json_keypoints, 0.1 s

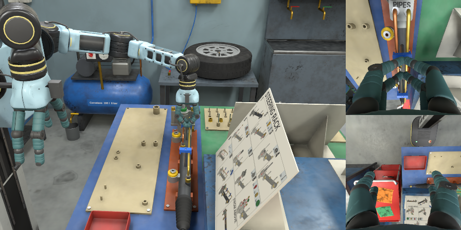R 307 -363 411, 0 0 -100, 0 100 0, 112, tips 19 -66 131, 19 66 131, -19 66 131, -19 -66 131. L 581 171 152, 2 -16 -99, 100 0 2, 0, tips 19 6 127, 19 -4 127, -19 -5 129, -19 5 129. Base. Camera 594 -893 757, -5 88 -47, 100 6 0
{"right": {"points": [307.0, -363.3, 530.7, 306.9, -428.8, 410.5, 306.9, -297.1, 410.9], "thumb": [18.6, -65.8, 131.2], "index": [18.6, 65.7, 131.2], "middle": [-18.6, 65.7, 131.2], "ring": [-18.6, -65.7, 131.2]}, "left": {"points": [579.4, 190.4, 270.2, 591.4, 171.1, 151.9, 571.4, 171.1, 151.6], "thumb": [18.9, 6.5, 127.1], "index": [18.6, -3.7, 127.4], "middle": [-18.6, -5.2, 129.2], "ring": [-18.6, 4.9, 128.9]}, "base": [0.0, 0.0, 0.000]}

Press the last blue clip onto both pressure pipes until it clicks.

{"right": {"points": [308.6, -362.6, 530.7, 308.4, -428.3, 410.6, 308.5, -296.6, 410.8]}, "left": {"points": [581.7, 191.8, 274.8, 604.7, 170.9, 156.7, 559.2, 170.7, 156.6], "thumb": [18.9, 29.5, 131.1], "index": [18.6, -27.3, 130.9], "middle": [-18.6, -26.8, 130.7], "ring": [-18.6, 27.0, 130.4]}, "base": [-0.1, 0.1, 0.000]}
